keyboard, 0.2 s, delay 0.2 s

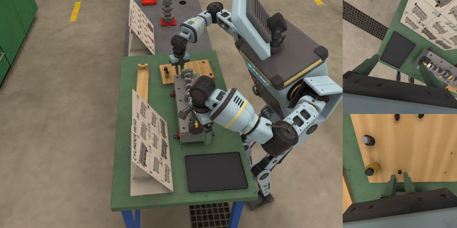R 7 1163 1468, 0 100 0, 94 0 35, 20. L 79 890 764, 0 100 0, -36 0 93, 110. Base. Camera 1229, -3 72 69, 100 4 0

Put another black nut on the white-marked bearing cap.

-
